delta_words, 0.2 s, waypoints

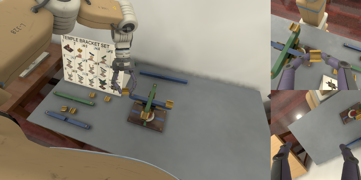R 400 279 123, 0 100 -1, -61 0 79, 126, tips 0 -74 146, 0 74 147. L -46 475 335, 3 85 -52, -100 0 -6, 26, tips 0 20 146, 0 -22 146. Base. Head 23 54. Camera 701, 0 82 58, 100 0 0

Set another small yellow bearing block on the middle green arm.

R right 0 L right 25 up 4 away 9 ccw 16 close 15t500494498i500510497 B500500500
